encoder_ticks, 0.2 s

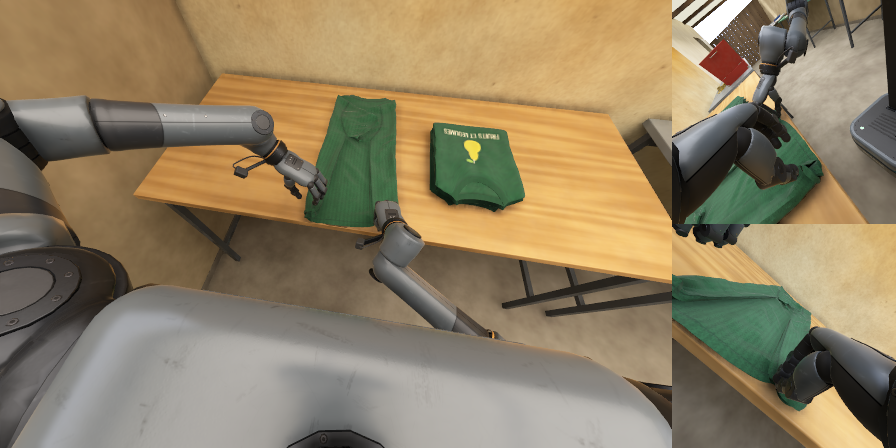R joints -2 30 -51 115 -24 -59 61, 464 -67 30, 22 3 -97, 97 11 23, 0, tips 13 37 123, 23 42 122, 6 48 125, -13 47 121. L joints 65 75 -82 112 126 -46 -70, 464 149 112, -1 -8 -100, 14 99 -9, 35, tips 16 -21 123, 26 -73 125, 6 -73 124, -15 -73 121. Torso joints 705. Base. Head 9 62. Camera 113 10 641, 46 7 -88, 16 -99 0
2031,2393,1466,3354,1770,1382,2739,0,13,37,123,23,42,122,6,48,125,-13,47,121,2791,2900,1116,3327,3477,1527,1253,35,16,-21,123,26,-73,125,6,-73,124,-15,-73,121,705,0,0,2048,2150,2754

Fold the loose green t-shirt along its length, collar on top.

2030,2394,1466,3357,1770,1380,2737,0,19,53,117,23,37,120,6,42,122,-13,48,121,2791,2901,1116,3327,3477,1527,1253,35,17,-21,123,26,-74,124,6,-73,124,-15,-73,121,705,0,0,2048,2150,2754
